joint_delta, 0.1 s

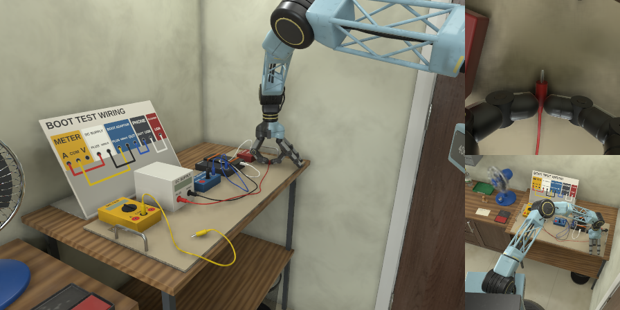R joints 23 74 -46 72 54 55 100, 611 -603 15, -3 -3 -100, -100 -7 3, 4, tips 0 -16 158, 30 119 162, 0 11 160, -30 119 162. Torso joints 597. Base. Camera 449 605 452, 24 -92 -32, -97 -26 0

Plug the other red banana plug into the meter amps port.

R500499500503500499498496t500504498i500492506m500494497r500498502 B500500500
